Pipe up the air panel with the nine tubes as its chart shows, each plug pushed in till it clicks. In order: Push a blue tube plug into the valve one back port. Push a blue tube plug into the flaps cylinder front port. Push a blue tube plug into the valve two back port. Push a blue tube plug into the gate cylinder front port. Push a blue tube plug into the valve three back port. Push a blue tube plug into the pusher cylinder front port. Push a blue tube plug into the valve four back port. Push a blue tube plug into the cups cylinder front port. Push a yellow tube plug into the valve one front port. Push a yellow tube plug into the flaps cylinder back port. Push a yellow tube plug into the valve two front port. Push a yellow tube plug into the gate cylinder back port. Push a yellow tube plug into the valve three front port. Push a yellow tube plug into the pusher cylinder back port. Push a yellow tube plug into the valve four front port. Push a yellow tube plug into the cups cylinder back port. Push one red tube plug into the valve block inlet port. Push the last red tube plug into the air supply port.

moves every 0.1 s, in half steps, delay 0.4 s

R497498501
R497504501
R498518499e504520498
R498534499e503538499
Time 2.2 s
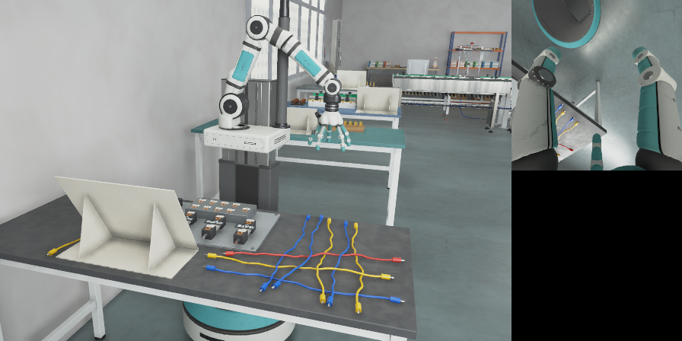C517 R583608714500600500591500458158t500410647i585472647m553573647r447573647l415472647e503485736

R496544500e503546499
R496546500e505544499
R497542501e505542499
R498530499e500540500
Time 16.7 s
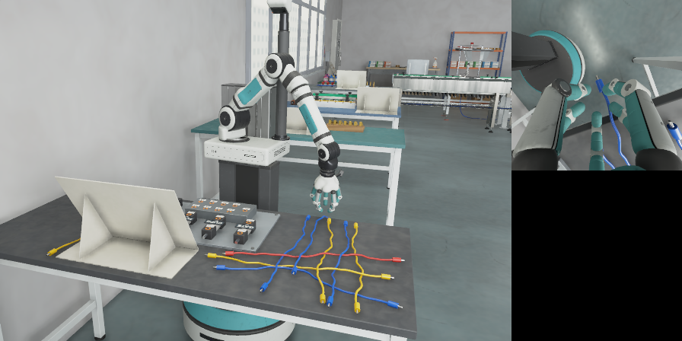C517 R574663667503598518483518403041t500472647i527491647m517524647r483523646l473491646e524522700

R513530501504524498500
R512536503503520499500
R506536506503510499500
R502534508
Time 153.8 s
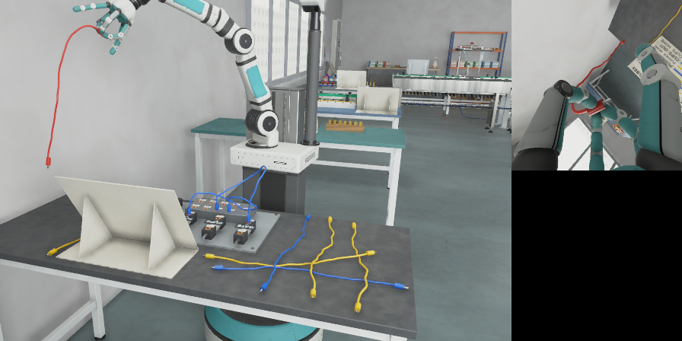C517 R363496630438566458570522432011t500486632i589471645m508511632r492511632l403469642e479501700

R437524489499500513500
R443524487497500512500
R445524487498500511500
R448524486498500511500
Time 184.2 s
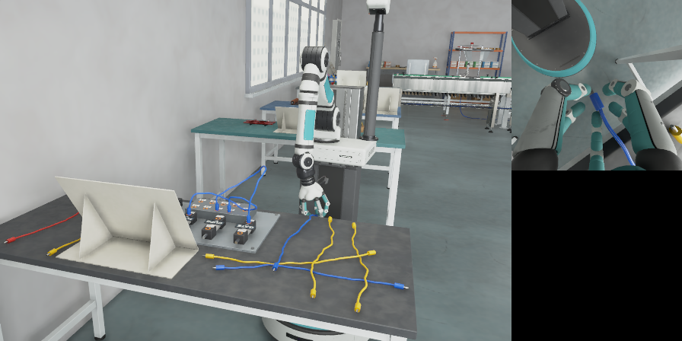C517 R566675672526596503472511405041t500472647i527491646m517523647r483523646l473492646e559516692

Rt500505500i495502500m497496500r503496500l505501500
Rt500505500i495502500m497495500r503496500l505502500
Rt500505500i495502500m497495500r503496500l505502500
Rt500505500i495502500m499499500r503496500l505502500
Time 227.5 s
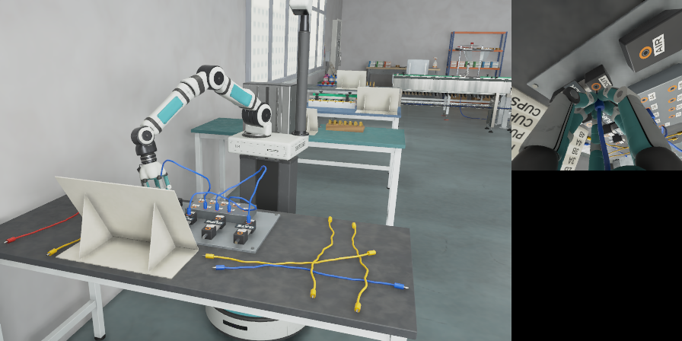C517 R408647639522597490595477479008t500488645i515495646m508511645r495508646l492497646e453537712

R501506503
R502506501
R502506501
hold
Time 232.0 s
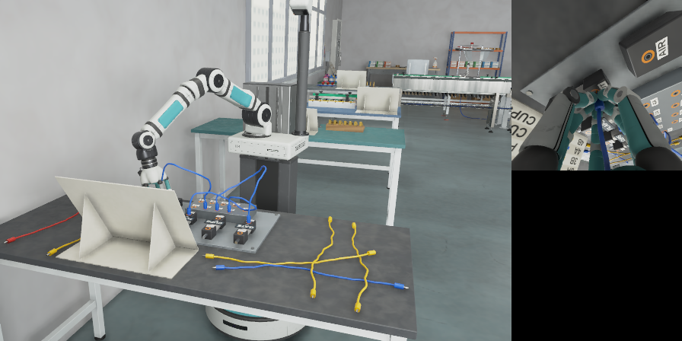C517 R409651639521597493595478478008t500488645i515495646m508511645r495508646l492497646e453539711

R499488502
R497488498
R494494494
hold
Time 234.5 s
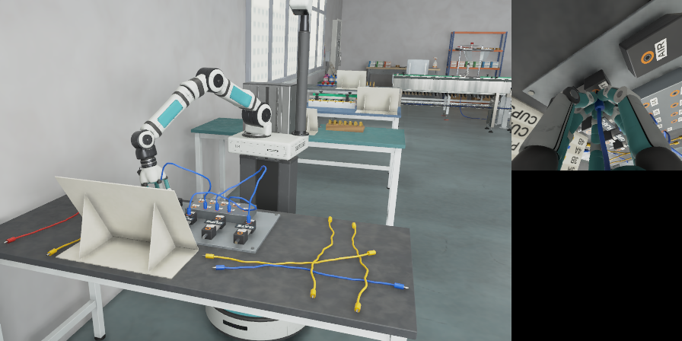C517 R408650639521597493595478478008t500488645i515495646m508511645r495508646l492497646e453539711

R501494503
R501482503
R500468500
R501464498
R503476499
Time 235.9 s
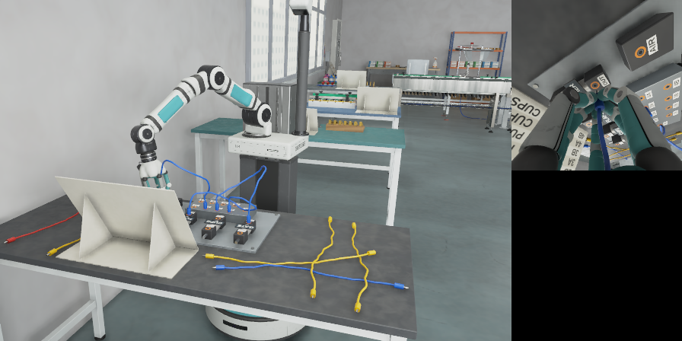C517 R408645639521597493595478478008t500488645i515495646m508511645r495508646l492497646e454536712

R502518501
R499514502
R501512503
hold
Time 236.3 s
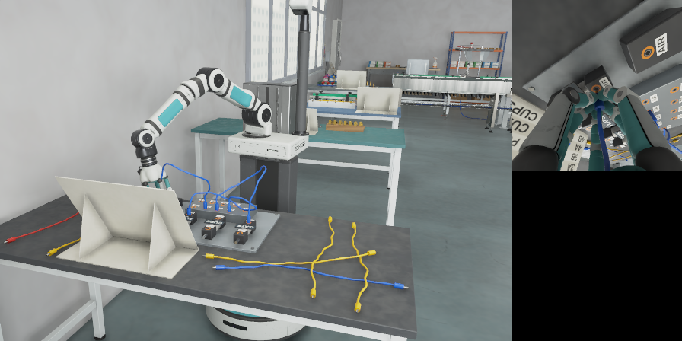C517 R409650638522597492595477479008t500488645i515495646m508511645r495508646l492497646e453539711

hold
hold
R501512503
R501518503
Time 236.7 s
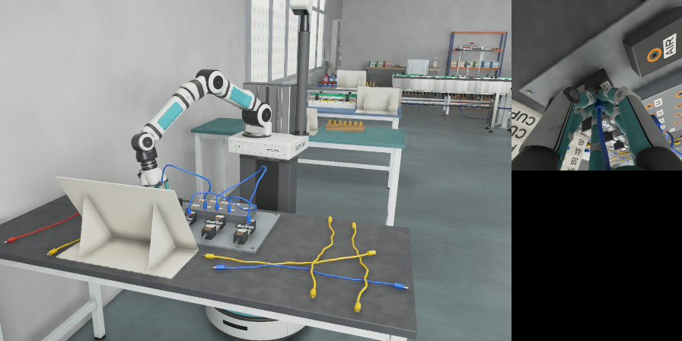C517 R409652638522597492595477479008t500488645i515495646m508511645r495508646l492497646e452540710

R501522503
R501526503
hold
hold
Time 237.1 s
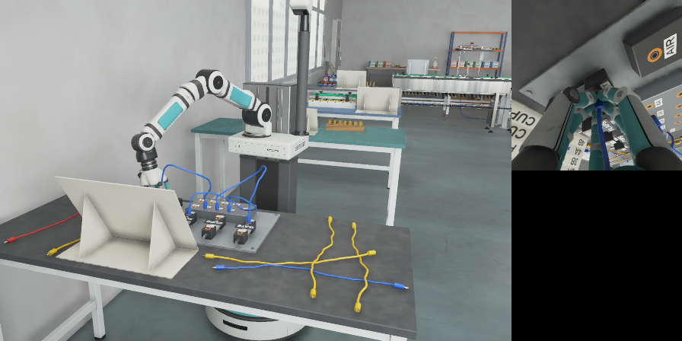C517 R409653638522597492595477479008t500488645i515495646m508511645r495508646l492497646e452540710

hold
hold
R502510501
R502504501
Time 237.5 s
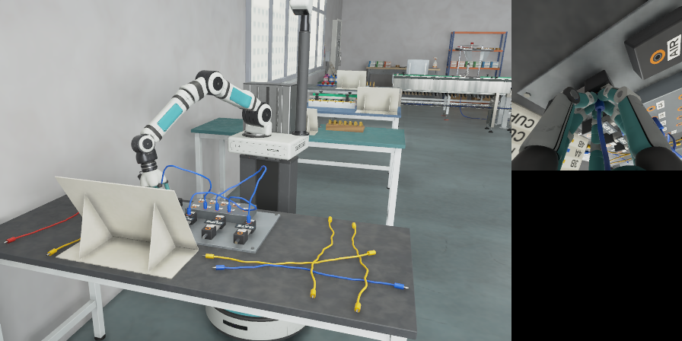C517 R409654638522597492595477479008t500488645i516495646m508511645r495508646l492497646e452541710

R502498501
R502494501499500502500
R501492503
hold
hold
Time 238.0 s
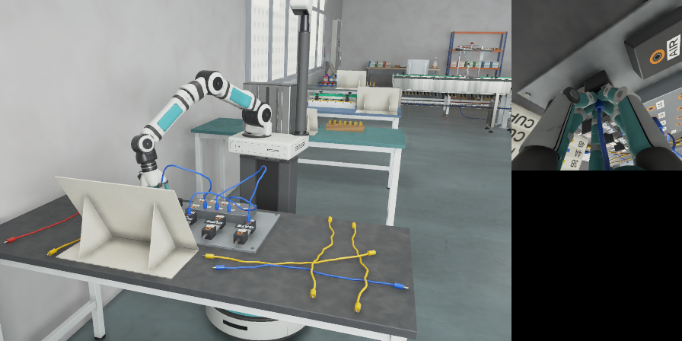C517 R409654638522597492595477479008t500488645i516495646m508511645r495508646l492497646e452541710

R501496503t500519487i469511477m483476479r517475476l527509476
R501498503t500507494i483506488m491488490r507489489l511504489
Rt500493500i501500498m502503499r495505499l492498499
R499498502t500489502i508498500m506509502r491512501l485496501
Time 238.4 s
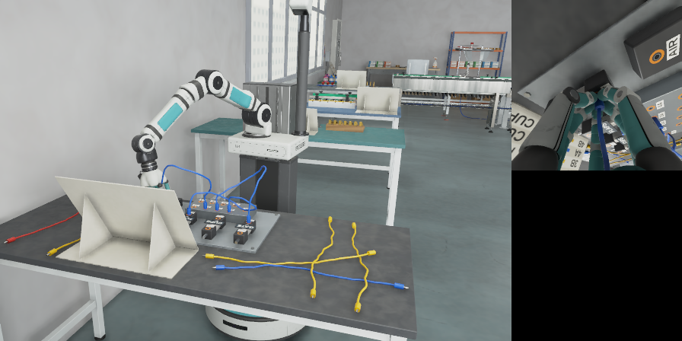C517 R409654638522597492595477479008t500488645i515495647m508511645r495508646l492497646e452540710

Rt500488502i509498501m507510502r491513502l484496502
Rt500492502i508498501r491512502l490497502
R501496503i503499501m502503501r494508501
R501490503t500499501m501500500r496505501
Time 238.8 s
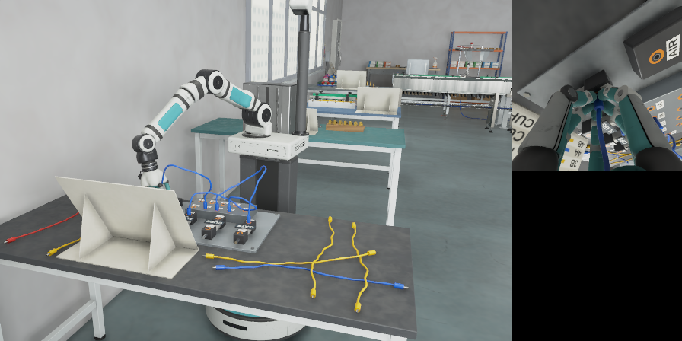C517 R409654638521597492595477479017t500482645i518494646m510514645r491512645l486495645e452540710

R501480503501498503500t500501500i499500500m500499500
R502472501501496505500r500501500
R504470500502490513500r501499500
R503474502503482518500r502498500
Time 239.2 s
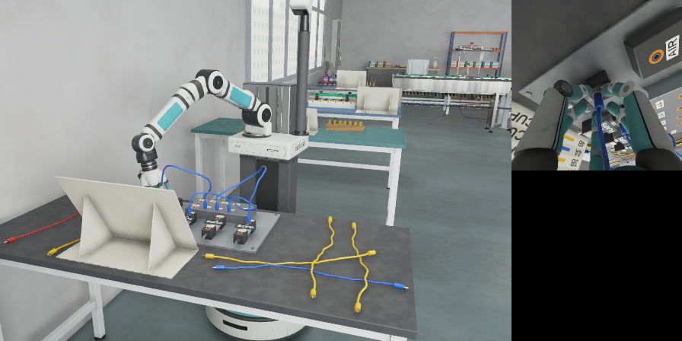C517 R409653638522597492595477479038t500474647i524492647m515521647r483524647l477492647e452540711

R503478502506476522500r503496500
R502484501506474525500
R503486499504472525500
R499486502503472527500
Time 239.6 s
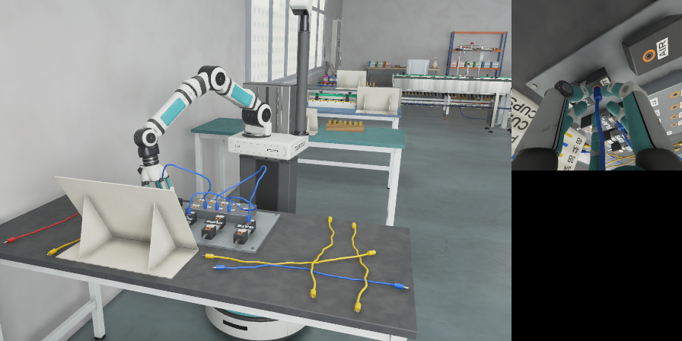C517 R409648638515599494597484484037t500475647i524492647m515520647r483524647l477492647e455536711

R491484499501478531500
R482482499498484531500r501499500
R473478498497492533500
R466472499496498535500
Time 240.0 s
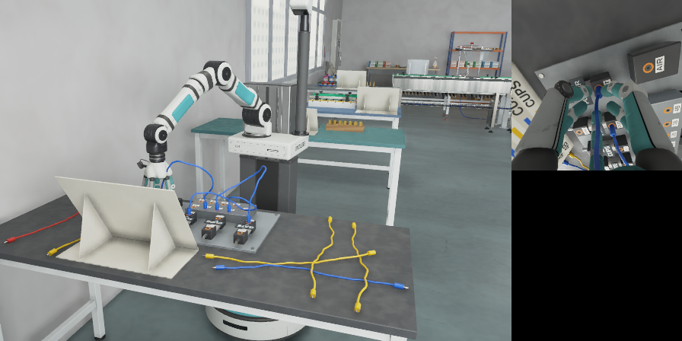C517 R408645638497600499600503504034t500475647i524492647m515520647r485521647l477492647e460531711

R463468497495500532500
R464464495496500527500
R467464497497500517500
R473464498
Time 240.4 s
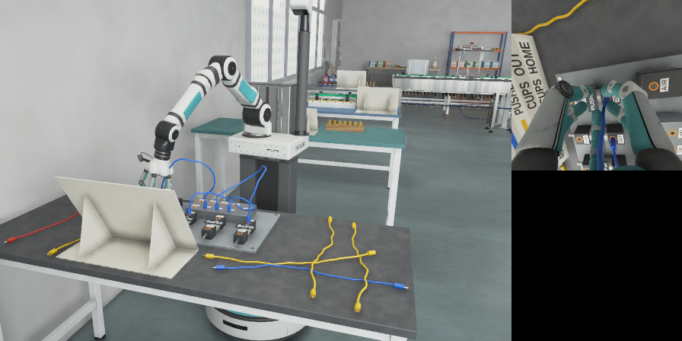C517 R403640638474596496595527514033t500475647i524492647m515520647r486520647l477492647e466526712

R484476500
hold
hold
hold
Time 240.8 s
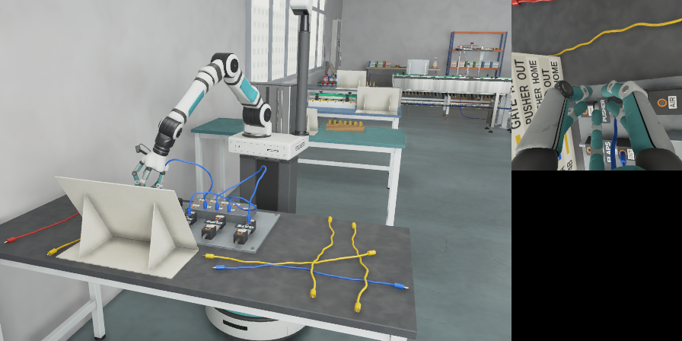C517 R394632636458591494590542513033t500475647i524492647m515520647r486520647l477492647e468523714

hold
R501486503t500497500i503500500m502502500r498503500l497499500
R501472503t500493500i506498500m504505500r496506500l494498500
R501458503t500493500i507498500m504506500r495506500l493498500
R501448503t500495500
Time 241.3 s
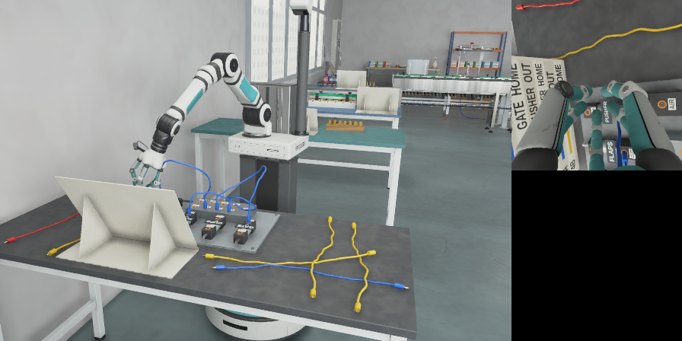C517 R394631636458591494590542513033t500475647i524492647m515520647r486520647l477492647e467523714

R499438502
R499438502
R499446502
R501460503
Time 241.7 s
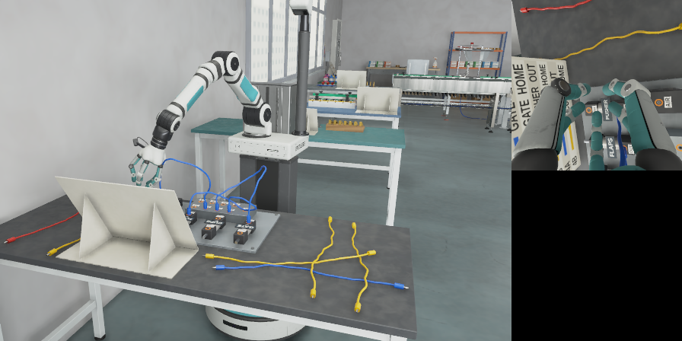C517 R394624636458591494590542513045t500469647i529490647m518524647r482525647l471491647e469520717

R499478502
R501492503
hold
hold
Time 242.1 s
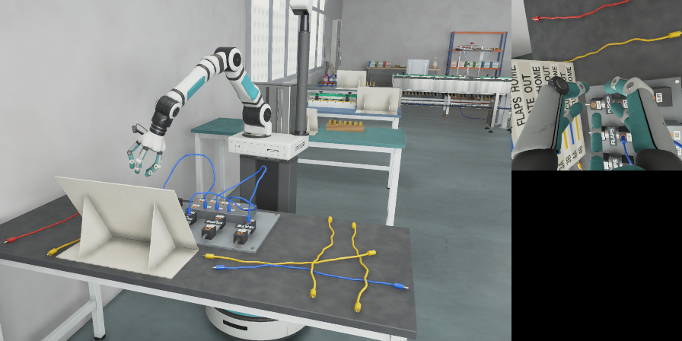C517 R394613636458591494590542513049t500468647i531490647m519526647r481526647l469490647e471517719

hold
hold
R496472502503502488500t500499500i501500500m501501500r499501500l499500500
R495442501504502473500t500498500i502499500m501502500r499502500l498499500
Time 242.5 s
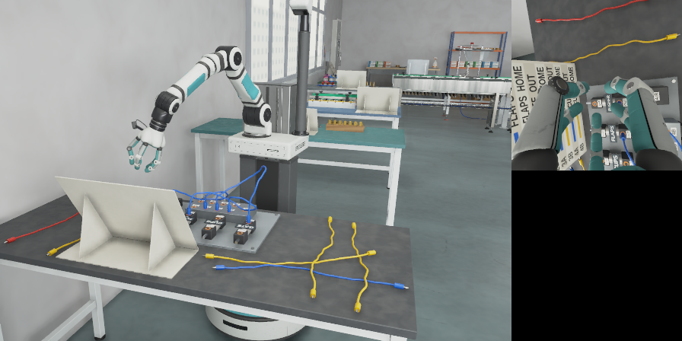C517 R394611636458591494590542513049t500468647i531490647m519526647r481526647l469490647e471516720

R495424501506500462500m501502500
R496418502505500456500
R498422503498498464500
R498434503491498476500
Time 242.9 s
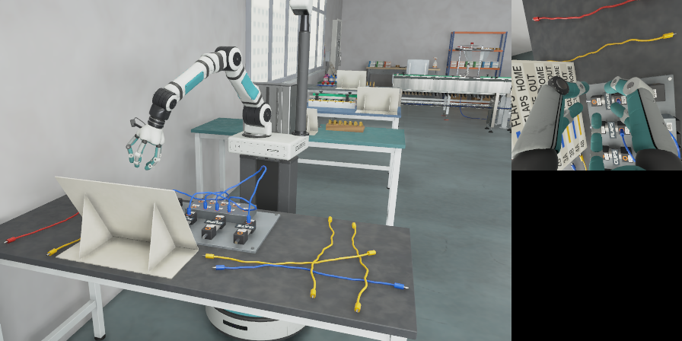C517 R394605636467594496593533513050t500467647i532490647m520527647r480527647l469490647e469517720

R500456504491500488500
hold
hold
hold
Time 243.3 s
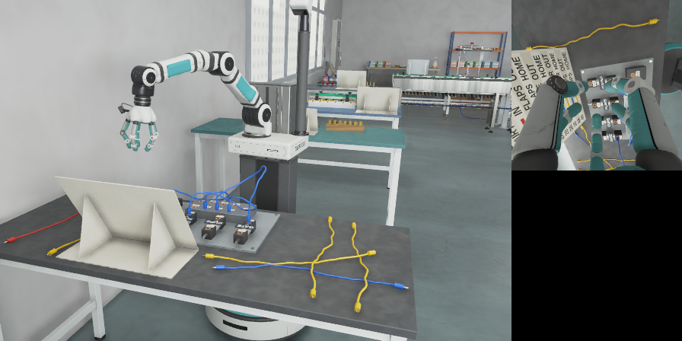C517 R394589636492600494599509514053t500466647i533489647m520528647r480528647l467489647e463522719

hold
Rt500495501i507498502m503504501r497504501l493498502
Rt500480504i525492504m512516504r488516504l471491504
Rt500463504i553483499m520528504r477532503l444482497
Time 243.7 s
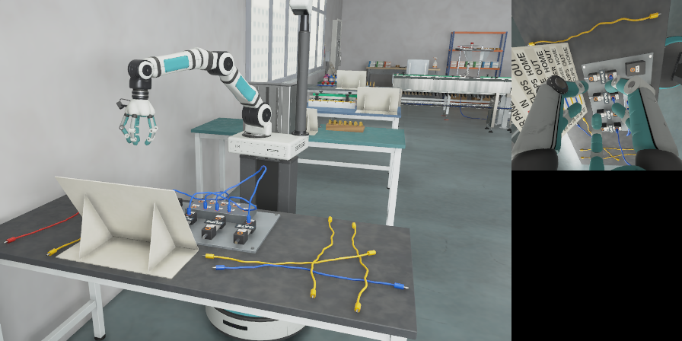C517 R394587636494600493599507514053t500466647i533489647m520528647r480528647l467489647e462522720

Rt500457500i569478483m527537499r473536499l438480488
Rt500466496i554483479r480528496l452485483
Rt500480495m514519495r487517495
Rt500489497i512496490l488496491
Rl491497492
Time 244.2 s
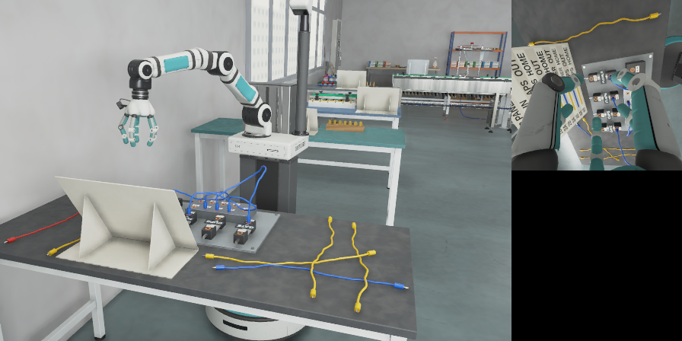C517 R394587636494600493599507513105t500438652i569477651m535548651r464549652l429477650e462522720

hold
Rt500503500m500499500r501500500
R522498499500508500500t500509500m497496500r503497500
R552498494498520499500t500511500m495494500r505494500
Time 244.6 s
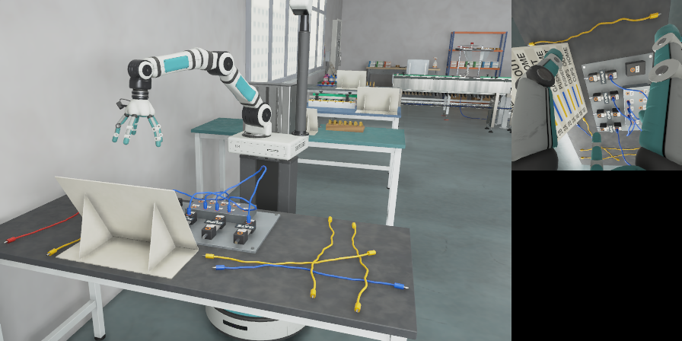C517 R394587636494600493599507513158t500410647i611464631m552572647r448571647l393465634e462522720

R586498488499534497500t500512500m494492500r506492500
R611500481499544497500t500509500m494492500r506491500
R623500477500550496500t500507500m494492500r506491500
R627500477500552496500t500505500m494491500r506491500
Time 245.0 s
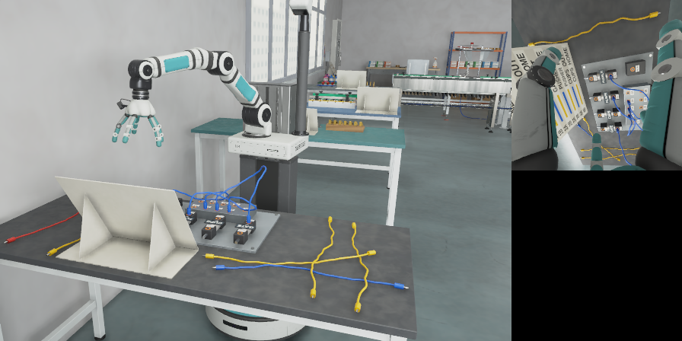C517 R397587635494600493599507509156t500415647i612464630m551569647r449570647l388464629e465519721

R626502479500552496500t500504500m494491500r507491500
R626500479498552496500t500505500m493491500r507491500
R624500478498552496500t500507500m493491500r507491500
R626500479500552496500t500508500m493491500r507491500
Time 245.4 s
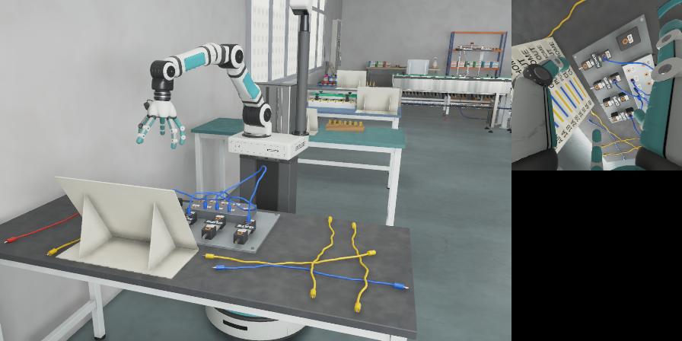C517 R421587630494600495597505475131t500427647i612464630m543560647r457559647l387464629e477512722

R626500479500552496500t500508500m493490500r507491500
R624500478499550497500t500508500m493490500r507490500
R624500478499550497500t500508500m493490499r507490499
R624500478498552496500t500508500m493490495r507490494
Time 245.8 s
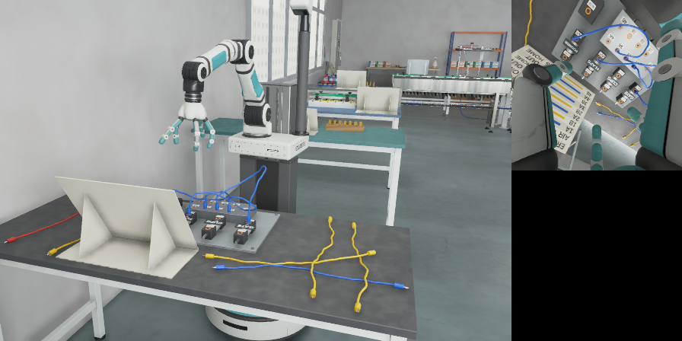C517 R446588626493600496582503443111t500432647i612464630m536550647r464550647l387464629e485510723

R624500478498552496500t500509500m493491491r507490491
R624500478499552497500t500510500m494491488r506491488
R624500478499552497500t500511497m494492490r506492491
R625500480499552497500t500511493m494492495r506492495
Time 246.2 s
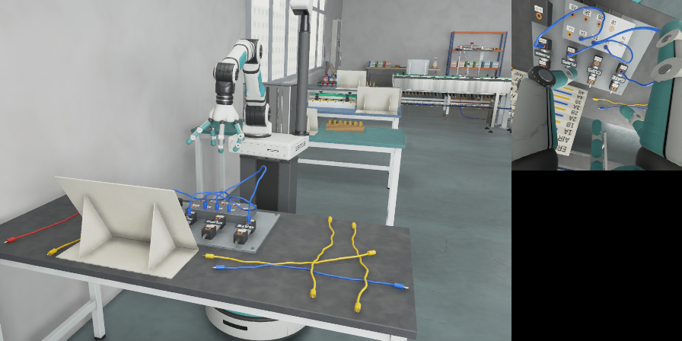C517 R478588619494600498550502413083t500444647i612464630m527537646r473537646l387464629e497510720

R625500480495552497500t500511489m494491498r506491498
R623500479490552497500t500510489m497495499r504495499
R620500480490550494500t500510492m497495499r503495499
R618500481488550493500t500509497m498497500
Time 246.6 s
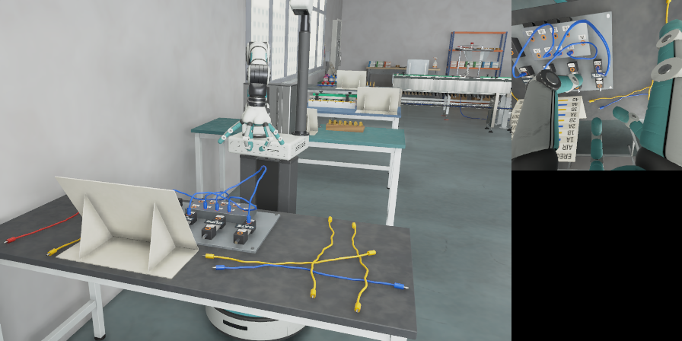C517 R506589614494600500512500401055t500456645i612464630m519526634r482525634l387464629e506514714

R601500482491542492500t500508499
R576498489494532494500t500506500
R542498495498518496500t500505500
R513498501t500503499i500500501m499499499r501499500l501500501
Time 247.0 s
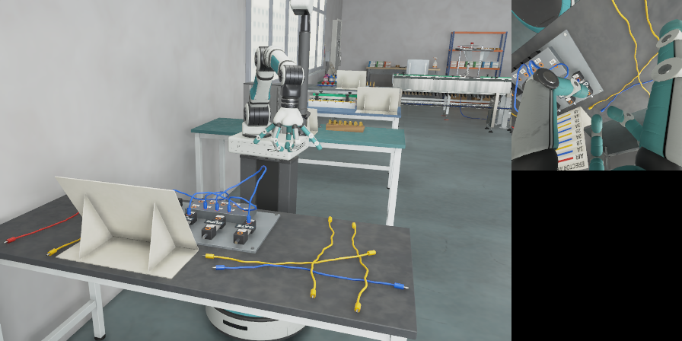C517 R533589608496600496473495404035t500470633i612464630m514519632r487518632l387464629e516518710

Rt500501500i501500500m499500500r500501501l500499500
hold
Rt500501500r500501500l499500500
hold
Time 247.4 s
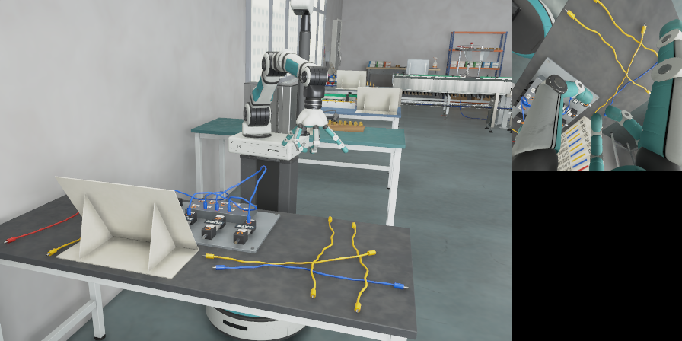C517 R548590605498600493454493412027t500478633i612464629m513517633r487517632l387464629e520522708

hold
hold
hold
B501501500
B503506500
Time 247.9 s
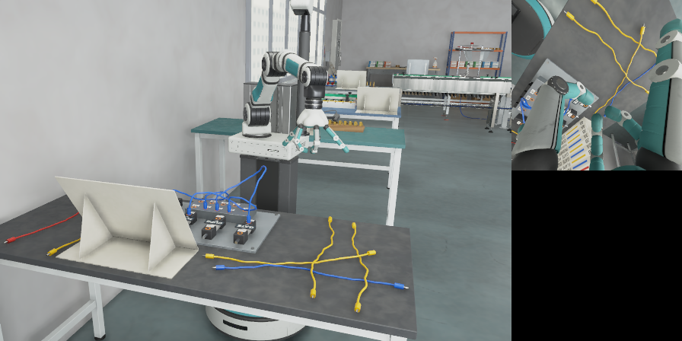C517 R548590605498600493454493412026t500479632i613464629m512517633r488517632l387463629e520521708

B507513500
B513522500
R500500500 B518530500
B521537499
B525543499
B528548500
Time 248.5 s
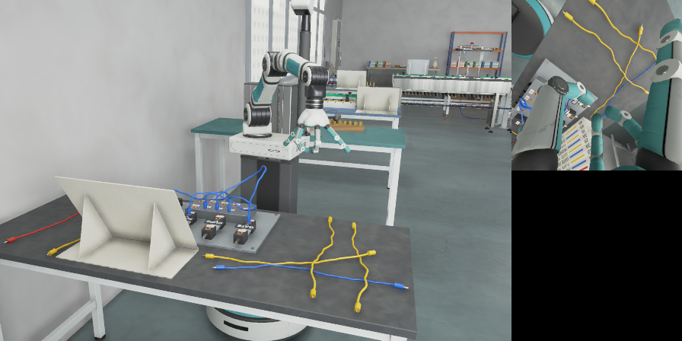C517 R550589602498600493454493412026t500479632i613464629m512517633r488517632l387463629e524522703

B530552500
B532555499
B534558499
B534559500
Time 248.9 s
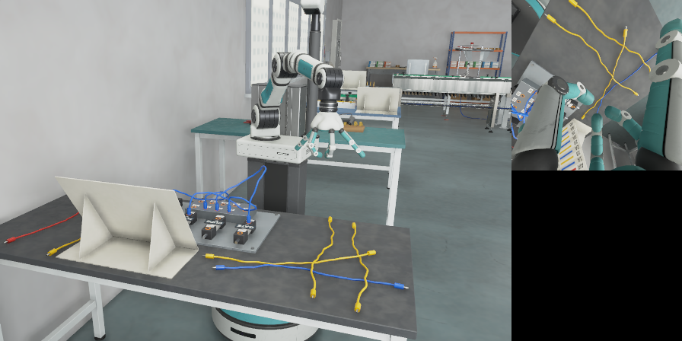C517 R561590585498600493454493412026t500479632i613464629m512517633r488517632l387463629e536522685

B534558500
B533556500
B531553499
B529549499
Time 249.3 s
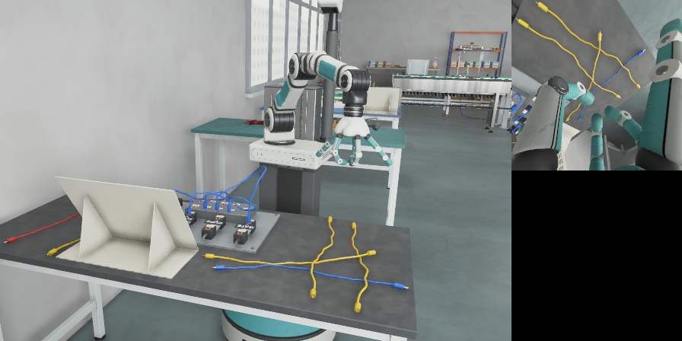C517 R577590562498600493454493412026t500479632i613464629m512517633r488517632l387463629e552521661

B526544500
B522538500
B518532500
B514524500
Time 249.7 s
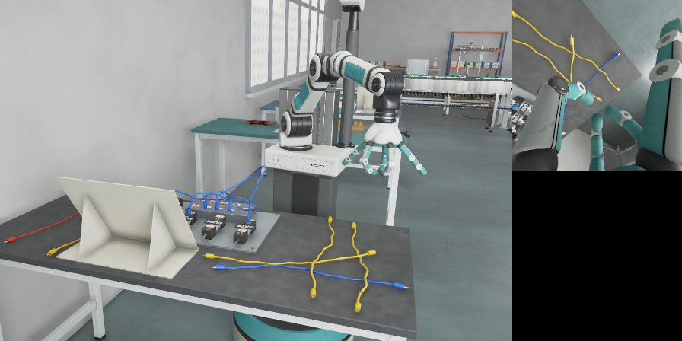C517 R592590538498600493453493412026t500479632i613464629m512517633r488517632l387463629e567521639

B509516500
B504507500
hold
hold
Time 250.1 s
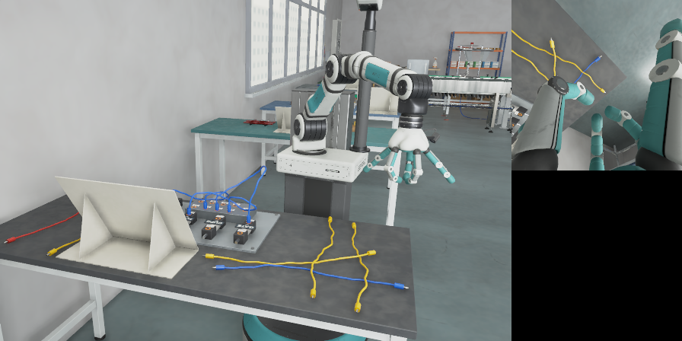C517 R603590523498600493453493412026t500479632i613464629m512517633r488517632l387463629e577521625

hold
hold
hold
hold
